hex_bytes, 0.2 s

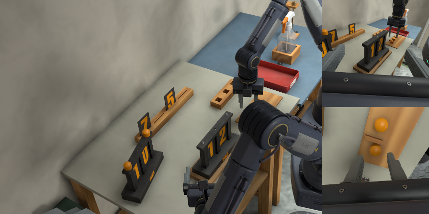R 187 1189 1332, 1 100 0, 97 -1 -23, 42. L 8 1018 870, 8 12 99, 100 0 -8, 110. Base. Camera 1259, -9 65 75, 99 13 0

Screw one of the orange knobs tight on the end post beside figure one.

8027FC8E68008008009DD800800800800800800000800800800
